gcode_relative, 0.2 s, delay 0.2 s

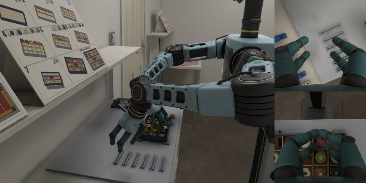R 352 38 879, -53 0 -85, 0 100 0, 0, tips 19 -8 127, 19 3 126, -19 14 130, -19 -13 130. L 461 312 943, 38 -18 -91, -42 -91 1, 48, tips 19 32 131, 19 -32 131, -19 -32 131, -19 32 131. Base. Camera 250 999 1364, 22 -92 -32, -97 -23 1

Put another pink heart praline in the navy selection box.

T1 G91 G1 X0.0 Y0.0 Z0.0 A0.0 B0.0 C0.0 S6.3
T1 M100 (thumb) 0.0 -11.0 4.2
T1 M100 (index) 0.0 14.9 7.0
T1 M100 (middle) 0.0 16.0 7.0
T1 M100 (ring) 0.0 -15.0 7.0
T2 G91 G1 X0.0 Y0.0 Z0.0 A0.0 B0.0 C0.0 S48.3
